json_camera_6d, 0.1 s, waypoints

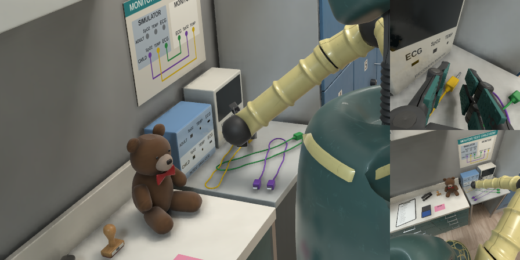R 160 1 2045, 18 0 98, 98 -3 -18, 30. Base. Camera 905, -10 -91 -41
{"arm": {"position": [0.160, 0.001, 2.045], "rotation": [-0.027, -1.000, 0.008, 0.983, -0.028, -0.180], "gripper": 0.030}, "base": [0.000, 0.000, 0.000]}

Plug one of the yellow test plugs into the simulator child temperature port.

{"arm": {"position": [0.160, 0.001, 2.045], "rotation": [-0.026, -1.000, 0.000, 0.984, -0.025, -0.176], "gripper": 0.030}, "base": [-0.001, 0.000, 0.001]}
